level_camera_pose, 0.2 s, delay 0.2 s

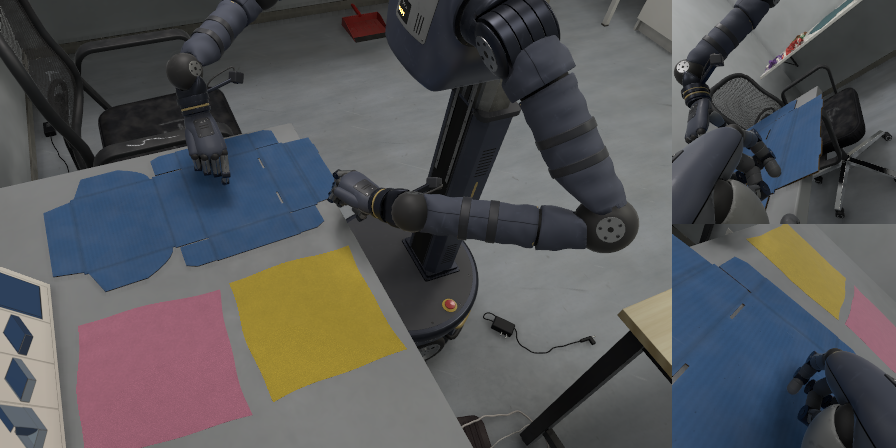R -214 809 808, 1 100 0, 43 0 -90, 39, tips 15 10 115, 15 85 116, 6 43 74, -10 40 66, -21 39 60. L 66 808 730, -28 91 30, 62 41 -67, 22, tips 16 -21 106, 17 -72 108, 6 -44 74, -10 -40 66, -21 -39 59. Base. Camera 1633, 4 77 64, 100 -6 0
R446702452501600500543500410039t500500500i500500500m500500500r500500500l500500500 L516702433472591530562541433022t500500500i500500500m500500500r500500500l500500500 B500500500

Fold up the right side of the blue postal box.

R446704452501600500543499410040t499499500 Li499500500
